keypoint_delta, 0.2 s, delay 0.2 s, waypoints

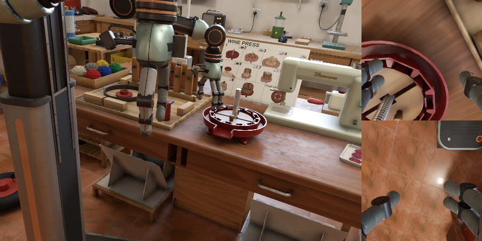R -35 191 430, -1 100 -9, 8 9 99, 54, tips 0 -36 145, 12 35 146, -12 35 146. L 128 361 1007, 0 100 -2, -44 2 90, 96, tips 0 57 146, 12 -56 147, -12 -56 147. Base. Camera 470, 3 41 91, 100 -8 0

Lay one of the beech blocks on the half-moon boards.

R501500499499500497501500506t500500500i500500500m500500500 L467516570550494534361496502t500506500i500494500m500494500 B500500500
